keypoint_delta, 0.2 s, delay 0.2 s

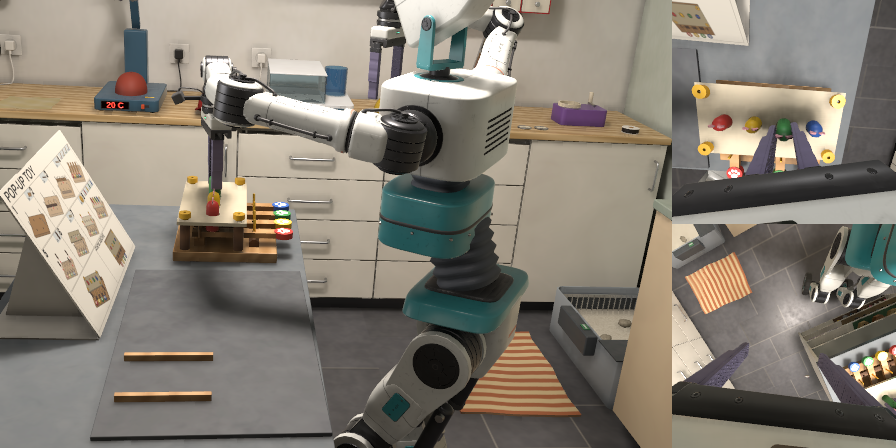R 152 382 2066, 0 100 0, -46 0 -89, 128. L -243 562 1756, 0 100 0, -32 0 95, 27. Base. Camera 693, 2 35 94, 100 -7 0

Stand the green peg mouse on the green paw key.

L500510500508499475491499525 B500500500
